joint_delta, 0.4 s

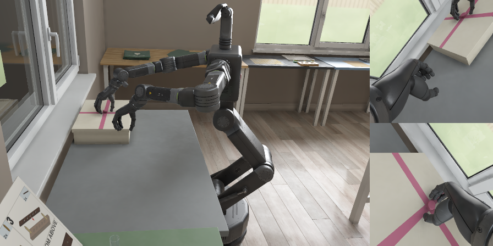R joints 78 -5 -81 37 74 -48 0, 640 96 108, -1 0 -100, 74 67 -1, 48, tips 15 16 124, 21 79 125, 4 80 125, -12 78 121, -28 80 109. L joints 67 89 -74 116 70 -47 27, 423 401 167, 0 -1 -100, -99 14 0, 34, tips 15 -22 124, 21 -72 126, 4 -72 126, -13 -72 121, -27 -74 110. Torso joints 296. Base. Camera -11 1705 812, 11 -91 -41, -99 -14 5

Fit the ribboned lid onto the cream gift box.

R525511510529498469518511t500493500i500506500m500504500r500507500l501505500 L494537499530495516510510t500506500i500494500m500494500r500494500l500494500 B500500500
